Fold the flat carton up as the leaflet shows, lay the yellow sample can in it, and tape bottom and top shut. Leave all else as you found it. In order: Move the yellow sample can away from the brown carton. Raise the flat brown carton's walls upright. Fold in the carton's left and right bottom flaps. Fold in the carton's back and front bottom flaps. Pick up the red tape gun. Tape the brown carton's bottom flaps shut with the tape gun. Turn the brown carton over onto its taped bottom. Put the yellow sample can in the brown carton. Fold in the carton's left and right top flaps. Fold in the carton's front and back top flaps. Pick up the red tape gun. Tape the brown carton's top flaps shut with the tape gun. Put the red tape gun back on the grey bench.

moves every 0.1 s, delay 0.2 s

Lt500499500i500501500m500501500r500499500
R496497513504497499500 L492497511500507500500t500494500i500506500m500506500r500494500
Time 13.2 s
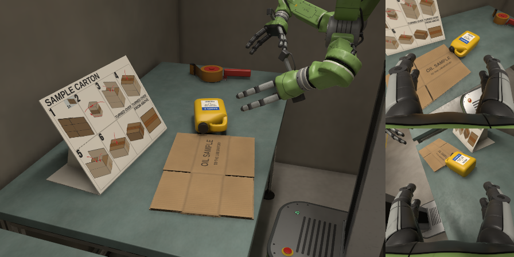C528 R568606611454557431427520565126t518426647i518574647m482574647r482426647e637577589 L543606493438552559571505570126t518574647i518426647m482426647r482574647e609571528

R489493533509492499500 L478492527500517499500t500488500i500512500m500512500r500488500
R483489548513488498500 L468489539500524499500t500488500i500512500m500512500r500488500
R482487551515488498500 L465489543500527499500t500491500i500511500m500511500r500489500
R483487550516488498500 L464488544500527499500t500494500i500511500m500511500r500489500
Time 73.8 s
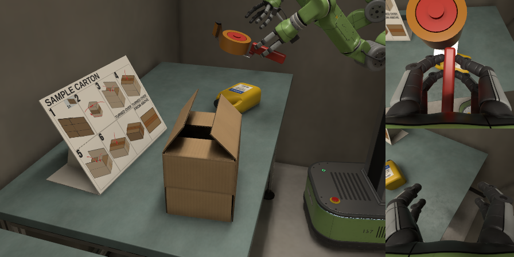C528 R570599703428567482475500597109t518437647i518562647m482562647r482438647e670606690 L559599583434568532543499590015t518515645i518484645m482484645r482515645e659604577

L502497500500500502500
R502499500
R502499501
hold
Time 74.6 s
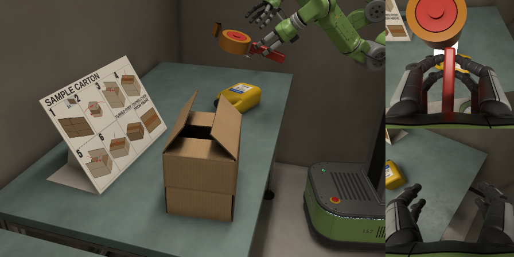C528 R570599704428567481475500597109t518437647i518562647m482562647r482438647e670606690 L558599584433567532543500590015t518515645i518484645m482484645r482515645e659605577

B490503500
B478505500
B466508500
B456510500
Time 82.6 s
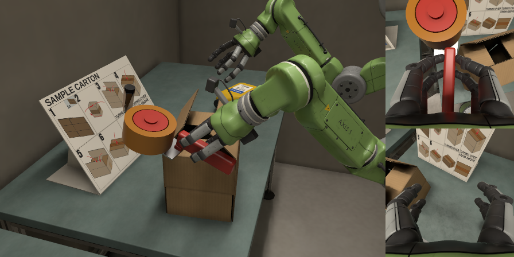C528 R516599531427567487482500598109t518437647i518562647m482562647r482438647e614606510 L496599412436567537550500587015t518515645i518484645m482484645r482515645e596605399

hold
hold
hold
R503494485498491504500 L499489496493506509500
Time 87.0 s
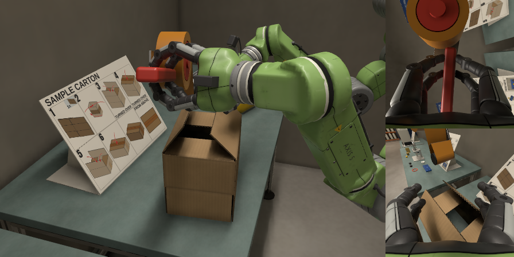C528 R503590452431535437433500574109t518437647i518562647m482562647r482438647e611610497 L483554393423515562495595471015t518516645i518485645m482484645r482515645e577602380

R500520495496501505500e506505499 L510484552487500502500e489497521
R502522501495500505500 L510485553487500502500
R502524502495500505500 L510485552487500502500
R502525501496500505500 L509485551487500502500
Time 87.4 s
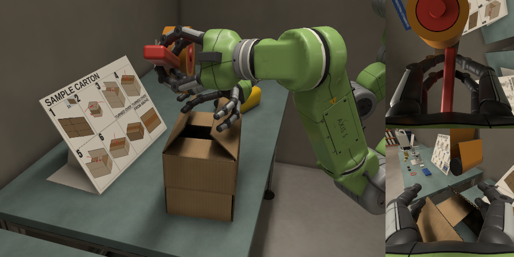C528 R500596443427529438435499576109t518437647i518562647m482562647r482438647e614613496 L485551407422521559493591459015t518516645i518485645m482484645r482515645e575601386

R502526501497500503500 L509485550487500502500
R501527501 L509486550488500502500
R501526500 L509487551488500502500
R502525500r500499499 L510488552487500502500
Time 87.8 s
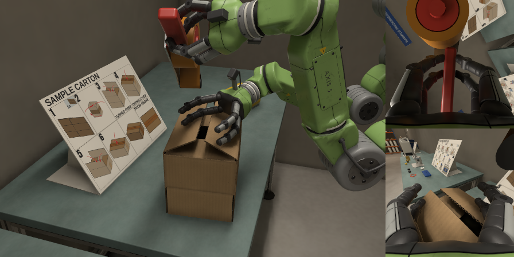C528 R500605444426521436435499576109t518437647i518562647m482562647r482438647e619617497 L489546429421530554490580441015t519516645i518485645m482484645r482515645e570597398

R502520500 L511489552486500503500
Re501501500 L511493551486500503500e496488546
R502514500r500497499 L511496551486500502500e500488547
Rr500496499e502499501 L512499551486500502500e505490547
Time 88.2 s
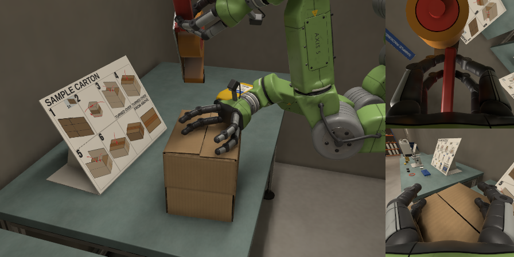C528 R500611444425518436435499576109t518437647i518562647m482562646r482440647e621618497 L493541450420538546488566426015t519516645i518485645m482484645r482515645e567590415

L514501551485500502500
Rm500501500 L515503551484500503500
Rm500502500r500496499 L516505552484501503500
L516507551484501503500
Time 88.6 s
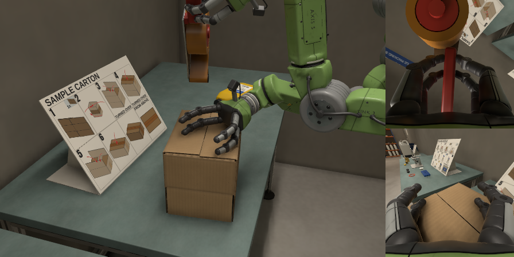C528 R500611444425518437436500576109t518437647i518562647m482561646r482439647e621617497 L498541471418544537486547413015t519516645i518485645m482484645r482515645e569586435

Rr500495499 L515509548485500502500
L514510544486500502500
Rm500503500 L513513538487500503500
Rr500495499 L512517532489500503500
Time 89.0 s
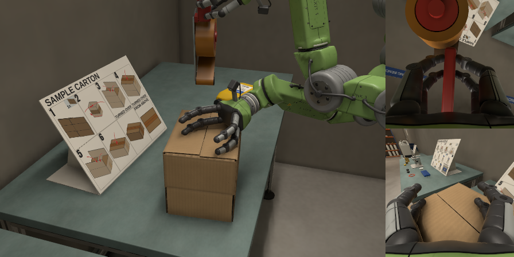C528 R500611444425518437436500576109t518437647i518562647m482561647r482439647e621618497 L504545493416549525484523404015t519516645i518485645m482484645r482515645e577584451

L510522525490500502500t500471484r500463479
Rm500504500 L508524518492501501500
Rr500494499 L506528511494501501500
L505531505495500501500
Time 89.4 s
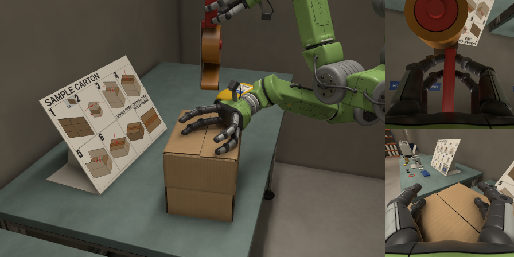C528 R500611444425518437436500577109t518437647i518562647m482561647r482439647e621618497 L509552507415550516484504401015t519516645i518485645m482484645r482515645e584584459

Rm500505499 L503534500495500501500
L503536497496500501500
L503536496496500500500
Rm500506499r500493498 L503534496497500500500
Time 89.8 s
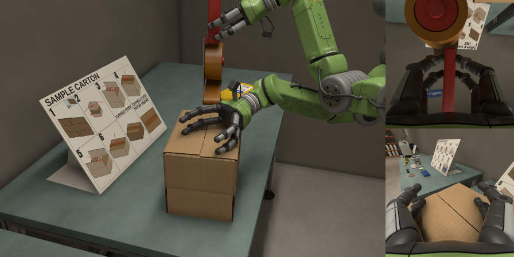C528 R500611444425518437436500577109t518437647i518562647m482561647r482439647e621618497 L511566511414550511484495401015t519516645i518485645m482484645r482515645e589591457

L501521497498500500500
Rm500506499
Rm500506498
Rm500507498 L500499499
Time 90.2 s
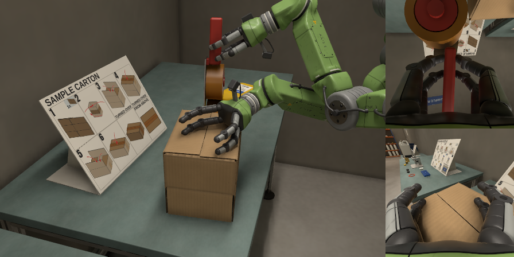C528 R500611444425518437436500577109t518437647i518562647m482561647r482439647e621618497 L512579510414550509484490402015t519516645i518485645m482484645r482515645e592599452

Rr500492497
Rm500507498
Rr500491497 L500498498
L499499497
Rm500508498
hold
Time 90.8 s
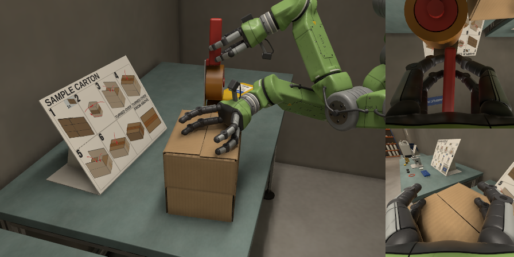C528 R500611444425518437436500577109t518437647i518562647m482561647r482439647e621618497 L512579510414550509484490402015t519516645i518485645m482484645r482515645e592599452

hold
Rr500490498 L499499495494500501500
L498499491487500502500
Rm500509498 L498499490484500503500
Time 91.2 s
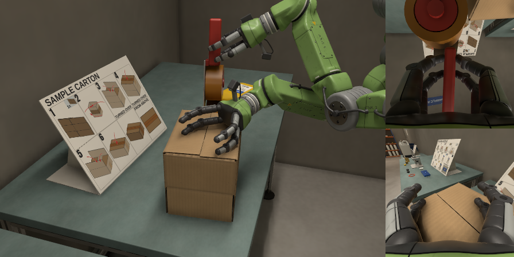C528 R500611444425518437436500576109t518437647i518562647m482561647r482439646e621618497 L512579509414550509484489402015t519516645i518485645m482484645r482516645e592599452

Rr500490497 L498498490485500503500m500539474r500460476
L498491492489500502500i500539476m500536477r500458474
L499484494
Rm500510498 L499480495m500534479
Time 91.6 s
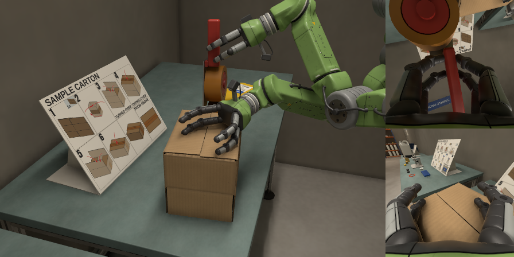C528 R500611444425518436435500576109t518437647i518562647m482561647r482438647e621618497 L511579506412548500484470406016t520515645i518484643m482489644r482520648e592598453

L499479495495499501500
Rr500490497 L499478495
Rm500511498 L499480495496500501500
L499483492501500500500t498472484r500456472
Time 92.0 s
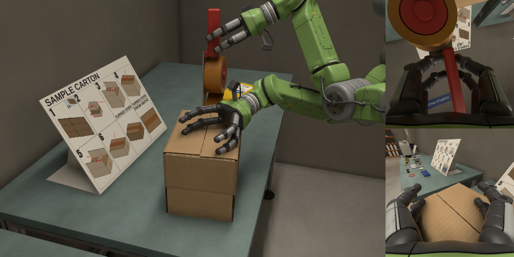C528 R500611444425518437436500576109t518437647i518562647m482561647r482438647e621618497 L511571506412548499485470406016t520515645i518483643m482488644r482520648e591594455

Rm500511497 L499487487507500499500
L498488486512500498500i501539477r501455470
L498490487513500498500i501538478r501457472
L498492483512500498500t500471483m501538476r501459474
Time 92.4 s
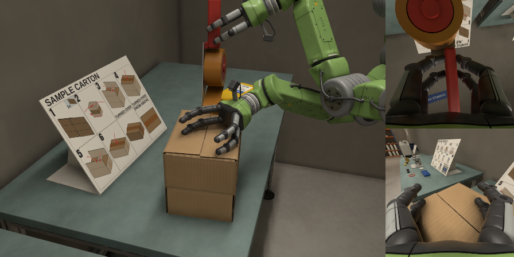C528 R500611444425518437435500576109t518437647i518562647m482562647r482438647e621618497 L511565503413549503485478404015t518516646i518485644m482486645r482517646e589591456

Rr500489497 L497498478510500499500
L496499475509500499500
L495500475508500499500
Rr500489497 L495500474509500498500
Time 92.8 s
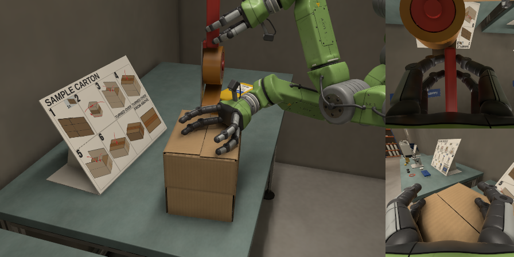C528 R500611444425518436435500576109t518437647i518562647m482562647r482438646e621618497 L510563496414550511484495401015t518516646i518485644m482486645r482517646e587593451

L496500474509500498500
L496500475509500499500
L496500475509500499500
Rr500488497 L496502476507500498500
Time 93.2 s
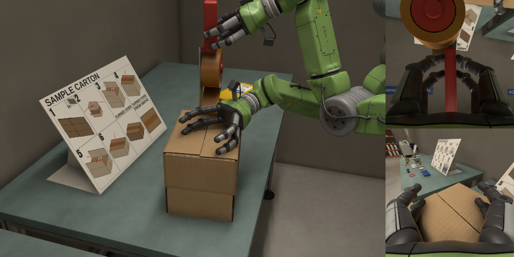C528 R500611444425518436435500576109t518437647i518562647m482562647r482438646e621618497 L508563486415550518484508402015t518516646i518485644m482486645r482517646e585597443

L496503478506499498500
L496504478505499499500
R501512500 L496504478505500499500i501538477m501538476r501458473
R501506500 L495505478505500499500
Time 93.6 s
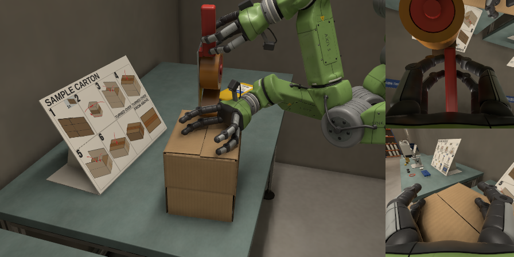C528 R500611444425518436435500576109t518437647i518562647m482562647r482438647e621617497 L506563476416549523484519403015t518516645i518485644m482486645r482517646e584600436

R501498500 L495505479504500499500
R501490501 L496505481503500499500
R504483501m500505498r500496499 L497505484502499499500
R519486499m500496501r500506502 L498505486
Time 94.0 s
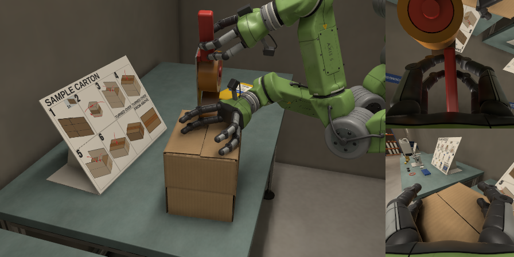C528 R501610444426520436435500576109t518437647i518562647m482569645r482429645e621617497 L505564468416548528484527405015t519515645i518484644m482486645r482517646e584602429

R536494497m500492502r500509503 L499505487500500500500
R544499497r500509503 L499506487500500500500
R544499497m500495502r500506501 L499506486500500499500
R543500496m500497501 L498506487500500499500
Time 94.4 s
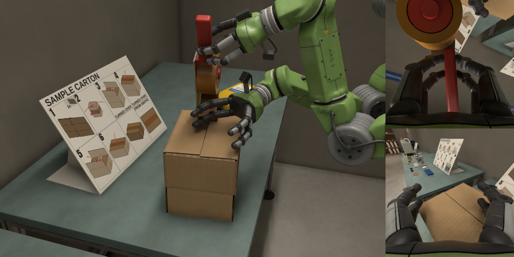C528 R510606444426521436435500576109t518437647i518562647m482566645r482433646e627617498 L504565462417547530484531406015t519515645i518484644m482486645r482517646e584604425

R540502497 L497506487500500499500i501539477m501537477r501458472
R525508498 L497507486500500499500
R510515498 L497507486500500500500
R501519499 L496507485500499500500
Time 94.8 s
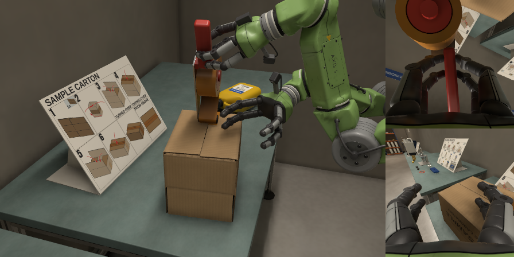C528 R527607443426521436435500576109t518437647i518562647m482563647r482438647e643616502 L503565457417547532485535408015t519515645i518484644m482486645r482517646e585605421

R499519499 L496507483500499499500
R500514500 L496507480500500499500i501539478m501536478r501457472
L495507476500500500500
L494508474500500500500
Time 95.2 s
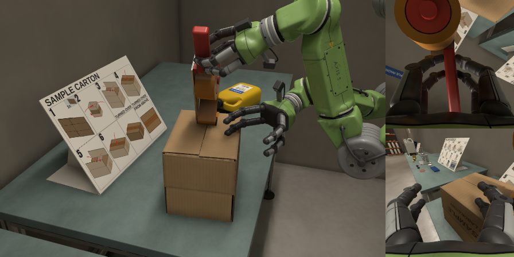C528 R528611442425519436435498576109t518437647i518562647m482563646r482438647e647616503 L502566451418546533485540409015t519515645i518484644m482487644r482518646e586606416

L493509473499500500500
L493509472499500499500
L493509471500500499500i501539478m501536478r501457471
L493509471500500500500i501539478m501535479r501456471
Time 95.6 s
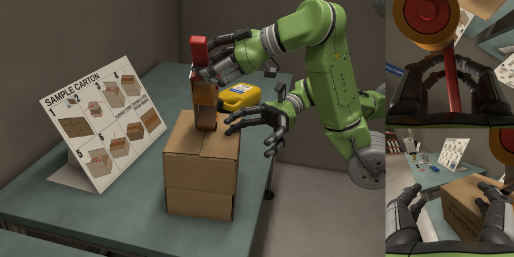C528 R528611442425518436435496576109t518437647i518562647m482563646r482438647e647617503 L501568440418544536485544411015t519514645i518483644m482487644r482518647e587608410

Rm500499500 L493509472499499500500
L493508472499499500500i501539478m501535479r501456470
L493509472499500499500i501539478m501535479r501456470
L493509471499500499500i501539478m501535479r501456470
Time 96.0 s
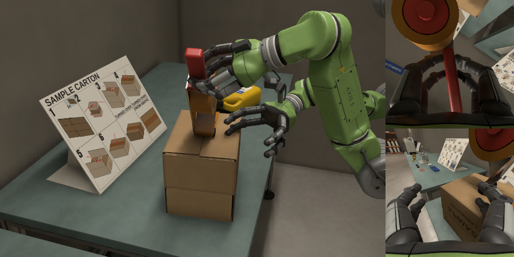C528 R528611442425518436435496576109t518437647i518562647m482563646r482438647e647617504 L499569428418543538486549414015t519514645i518483644m482487644r482518647e588609404

Rm500498501 L493509473499500500500t499473484i501539478m501535479r501456470
L495507483i501539479m501535480r501456470
Li501539479m501535480r501456470
L497505499i501539479m501534480r501456470
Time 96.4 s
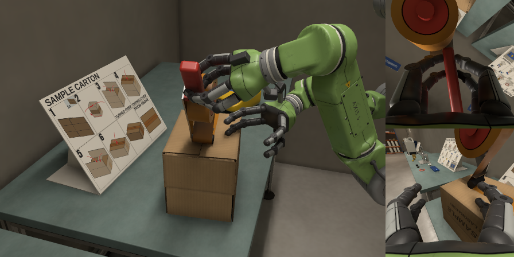C528 R528611442425518436435496576109t518437647i518562647m482563646r482438647e647617503 L497571417419542540486553416015t519514645i518483644m482487644r482518647e589609399

Li502539479m502534480r501456470
L497506498496499500500i502539479m502534480r501456469
L496509489498499499500i502539479m502534480r501456469
L494513479501500499500i502539479m502534480r501455469
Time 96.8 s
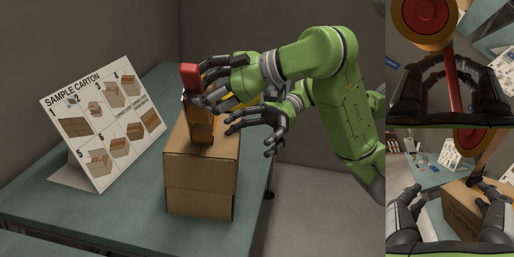C528 R528611442425518436435496576109t518437647i518562647m482563647r482438647e647617504 L497571417418542540486553416015t519514645i518483644m482487644r482518647e589609398

L493515473502500499500i502539479m502534480r502455469
L493516472502500499500i502539479m502534481r502455469
L494516473502500499500i502539479m502534480r502455468
L494516473502500500500i502539479m502533481r502455468
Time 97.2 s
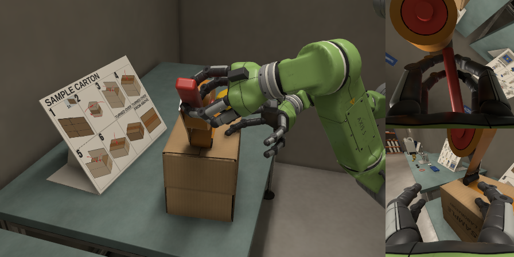C528 R528611442425518436435496576109t518437647i518562647m482563647r482438647e647617504 L496574409419540543487559421016t519514645i518483644m482488644r482519647e591610395

L493515473501500500500i502540479m502533481r502455468
L493516473502500499500i502540479m502533481r502455468
Rm500497501 L494517475504499499500t498473484i502540479m502533481r502454468
L494518477506499499500i502540479m502533481r502454467
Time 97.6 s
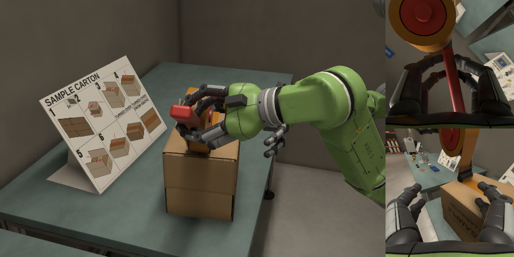C528 R528611442425518436435496576109t518437647i518562647m482563647r482438647e647617504 L494578398420536548487568427016t519514645i518482644m482488644r482519647e592611391

L495518478507500498500i502540479m502533481r502454467
L495517478508500498500i502539479m502533481r502454467
L495512478510500498500i502539480m502533482r502455468
L496508481511500498500i502539479m502535480r502455467
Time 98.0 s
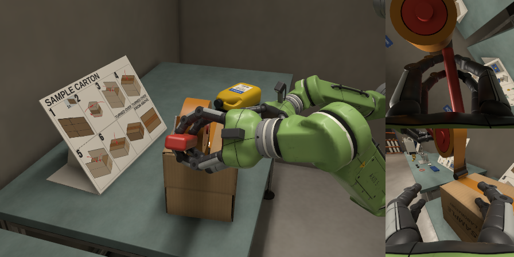C528 R528611442425519436435496576109t518437647i518562647m482563647r482438647e647617504 L492584388421531553490579439016t518514645i518483644m482488644r482519647e593612388

L498507492510500499500t501474485i502542474m502545471r502464475
L501516503508499499500t501476487i502544472m502547470r502465476
L501513508510499499500i502544472m502546470r502465476
L501503508512500499500i502543472m502546471r502464476
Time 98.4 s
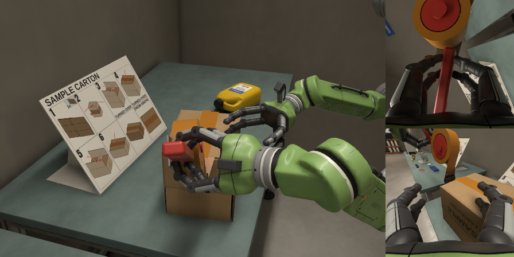C528 R528611442425519437435496576109t518437647i518562647m482563647r482438647e647616504 L491589382422525557492587452015t517513644i518482647m482481647r482511643e593613385

L500499506513500498500i502543472m502546470r502464476
L500500506513500498500i502543472m502545471r502464477
Rm500496501 L500505504509500499500i502543472m502545471r502465477
L500510503i502543472m502545472r502465477
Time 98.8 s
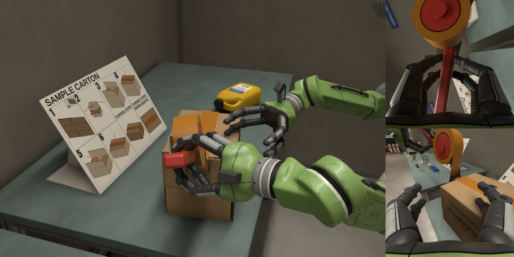C528 R528611442425519437435496576109t518437647i518562647m482563647r482438647e647617504 L492591385422517560495594466015t517513644i518482647m482481647r482512643e596615387

L500513503i502542473m502545472r502465478
Rm500495501 L500511505501500500500i502542472m502545472r502465478
Rm500494501 L502496517493500501500i502542472m502545471r501465478
L504479531484500502500i501542472m501545471r501466478
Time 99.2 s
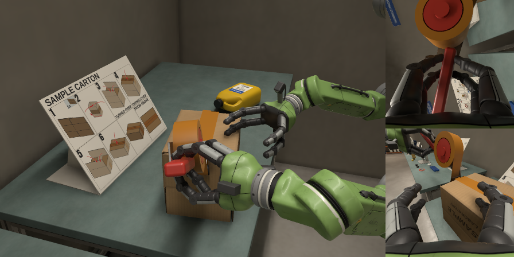C528 R528612442425519437435496576109t518437647i518562647m482564646r482438647e647616504 L492595385422515560495595469015t517514644i518483647m482480648r482512643e597616389

Rm500494501 L506469539479500503500i501542472m501545471r501466478
L506470538480500503500i501541472m501545471r501466479
Rm500494501 L504480524489501502500i501541472m501546470r501466479
Rm500494501 L502492511i501541472m501546470r501467479
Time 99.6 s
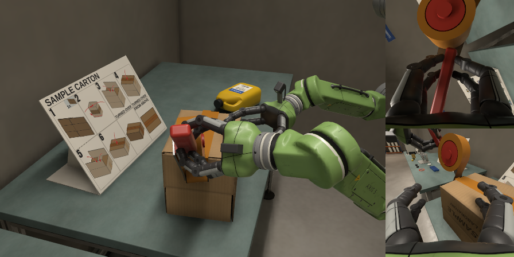C528 R528612442425519437435496576109t518437647i518562647m482563646r482438647e647616504 L493587397421528554491583445015t517515644i518484647m482480648r482511643e598615392

L500498504503500500500i501540472m501546470r501467480
hold
hold
L499497492500500500500
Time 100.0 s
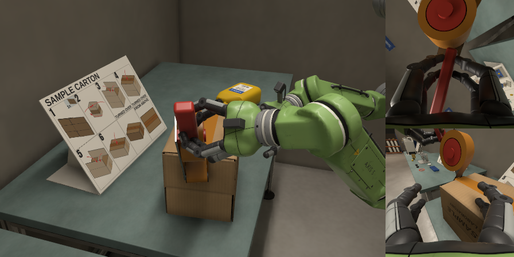C528 R528612442425519437435496576109t518437647i518562647m482563646r482438647e647616504 L494584400420531552490578438015t516515644i518484647m482480648r482511643e597614393

L497495479496500500500
Rm500494502 L496492471496500501500t502474487i501541472m501547468r501467480
R500508500 L496490469
R497491502 L495484466503500499500
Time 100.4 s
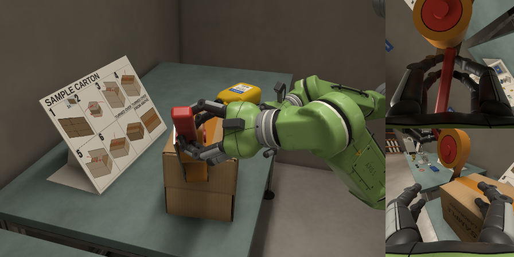C528 R528611443425518437435496576109t518437647i518562647m482562646r482438647e647617504 L493583395421533551489574434015t517515644i518484647m482481647r482512643e595613391

R493473507t500503500i500498500m500494501r500503500 L495479466508499498500
R488468523499498496500t500508500i500492500m500492500r500508500 L496477473512498497500
R486479540502497496500t500512500i500489500m500491499r500512500 L500479485515496495500
R485487550503497496500i500489500m500491499r500512500 L505485508515493492500
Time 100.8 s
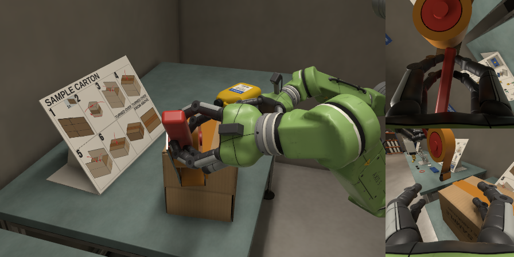C528 R526605445426521436434499575106t518439647i518561647m482557648r482439647e645616502 L491577381421532552491578438015t518515644i518484647m482482647r482513643e589608383

R485489553503497497500t500507500i500489500m500490499r500512500 L509494530514489489500
R485491555503496497500t500505500i500489500m500489500r500512500 L511501550514487486500t501474487i501541471
R484491555503496496500t500505500i500489500m500488500r500512500 L513505561514486484500
R485491553502497495500t500506500i500488500m500488500r500512500 L514506564514486483500e516506532
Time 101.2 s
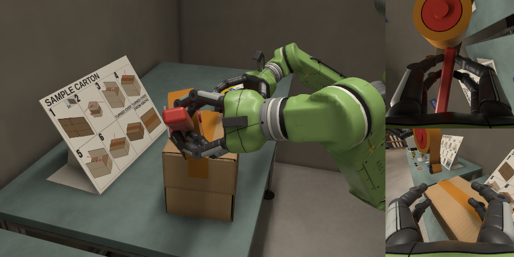C528 R519600465431527433431499572082t518450647i518548647m482546646r482453647e635614499 L492573386419532549509589455015t518515644i518484647m482482647r482513643e589606383

R487492550501499495500t500508500i500488500m500488500r500512500 L514506563514485484500e512504528
R489494549499501493500t500508500i500488500m500488500r500512500 L514507562514485484500
R492495547496502491500t500510500i500488500m500488500r500512500 L514507562514486483500r500466481
R496496546493505488500t500512500i500488500m500488500r500512500 L514506562514486483500
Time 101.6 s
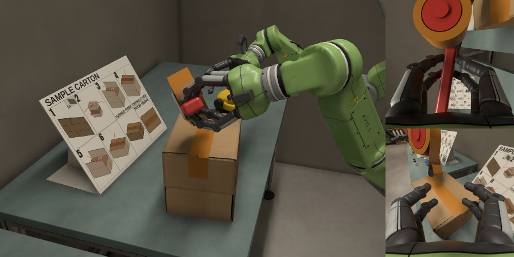C528 R513597487435533431428503569060t518458647i518534647m482532647r482467647e620610504 L497576412418544537538590477015t518515644i518484647m482482647r482513643e595608397

R498498545490507486500t500512500i500489500m500495500r500505500 L513506563514486483500
R501499543487509484500t500513500i500494500m500495500r500505500 L513506563514486484500
R504500541485511483500i500498500m500499500r500501500 L513506563515485484500
R506501540484513481500t500508498i500487496m500486496r500514496 L514506562515485484500
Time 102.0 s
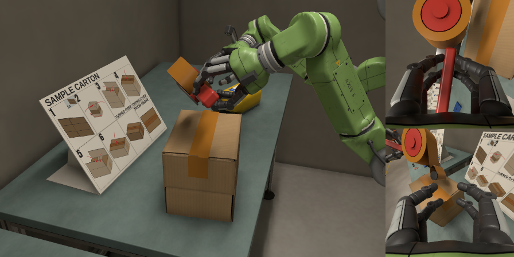C528 R511596507437536431436525572033t518472647i518521647m482521647r482478647e611605512 L503580438424558529562579503015t518515644i518484647m482482647r482513644e597605406

R507502539482514480500t500502500i500498500m500498500r500502500 L514506562515486484500t501474487i500541470
R507502539481515480500t500506498i500492497m500493498r500507498e499496508 L513506562514486484500e486481530
R508502539481515479500t500516494i500482492m500483492r500517492 L513506561514486484500
R508502539481514479500t500501500i500501500m500501500r500500501 L512509559514486484500
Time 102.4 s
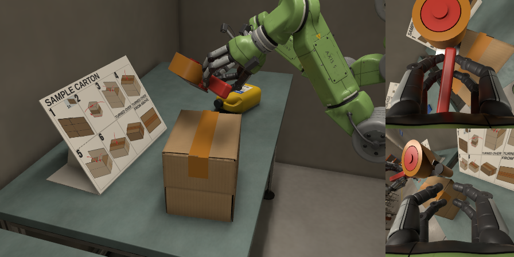C528 R513597524434537434461559571018t518480646i518514646m482514645r482485645e610601518 L508584465434571525575559532015t518515645i518484647m482483646r482514644e594597417

R507501539481514480500i500508503m500508503r500493503 L512512556514487485500
R507501538482515480500 L511517552513488487500
R508501538482515479500 L510522547512489488500
R508501538482514479500 L509529542510490490500
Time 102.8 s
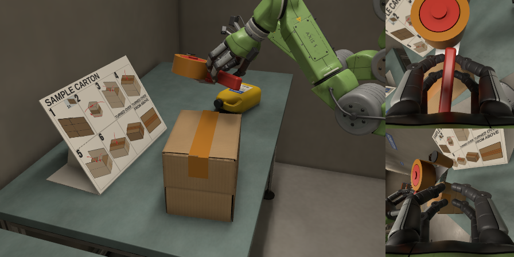C528 R516598542432538437497584555014t518483646i518513645m482514645r482486646e609597525 L513589491446581526576533556015t518516645i518485646m482483646r482514644e589588430

R507501535483513481500 L508535538509492492500
R505500521489509488500 L507543533508493493500m500542470r500463480
R503499507e499496504 L507548529508494494500e501518508
Re499501501 L506551524507495496500e500515502
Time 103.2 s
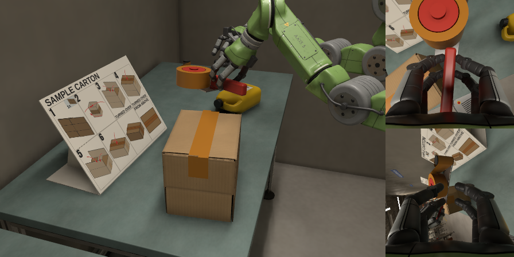C528 R519599558431542440530591529020t518482646i518518647m482518647r482482647e607590534 L517603509456585528571514569015t518516645i518485646m482484646r482515645e587586438

L505553522506496497500
L504552520505497498500t500472486m500541472r500462478
L504550517504497498500
L503543512504498499500
